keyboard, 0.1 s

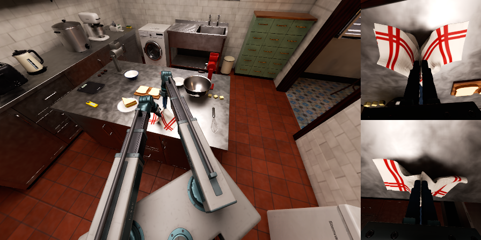R -124 679 675, -11 93 -34, 95 0 -31, 2. L -156 676 584, 13 92 36, -94 0 34, 4. Camera 770, 0 78 62, 100 0 0

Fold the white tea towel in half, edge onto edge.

R> r10 i1 z2 L> r10 x1
